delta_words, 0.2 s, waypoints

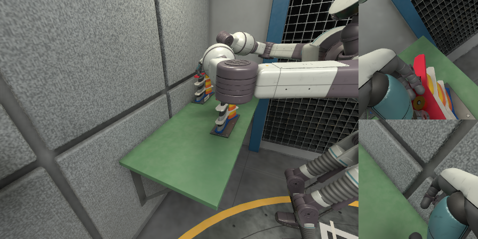R 166 299 1124, 1 100 0, -99 1 12, 31, tips 24 22 136, 24 94 138, 9 54 93. L 277 353 1003, 0 100 1, -60 0 -80, 32, tips 22 -32 153, 33 -83 154, 9 -84 155. Base. Camera 1422, -4 49 87, 100 8 0

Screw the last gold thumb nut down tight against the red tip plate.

R right 0 open 1t500500500i500500500m500500500 L right 0 ccw 8 open 2t499501500i501498501m500500500 B500500500
